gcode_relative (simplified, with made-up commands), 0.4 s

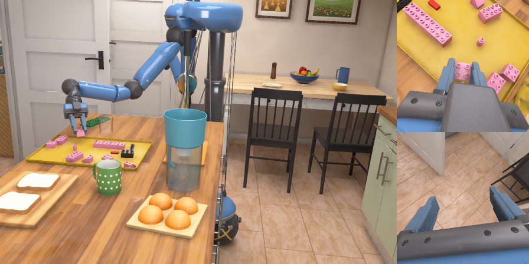R 311 -540 101, 43 -60 -67, -54 -77 34, 94. L 398 762 57, -41 62 -67, 83 56 1, 30. Base. Camera -237 2289 599, 8 -95 -32, -99 -10 5

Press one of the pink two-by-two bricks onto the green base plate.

T2 G91 G1 X30.7 Y-83.3 Z1.8 A-0.1 B-0.1 C-14.4 S0.0
